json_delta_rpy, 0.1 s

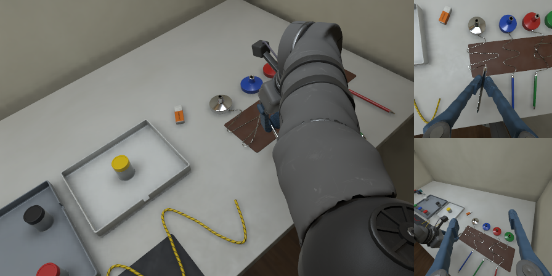R 431 -447 387, 87 0 -50, 0 -100 0, 124. L 515 -231 93, 22 -24 -95, -77 -64 -1, 6. Camera 461 222 618, 27 -56 -78, -95 -30 -11

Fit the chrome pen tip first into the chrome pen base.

{"left": {"position": {"x": 7.8, "y": -5.5, "z": 7.2}, "rotation": {"roll": -3.2, "pitch": -2.8, "yaw": 0.3}, "grip": 0.06}}
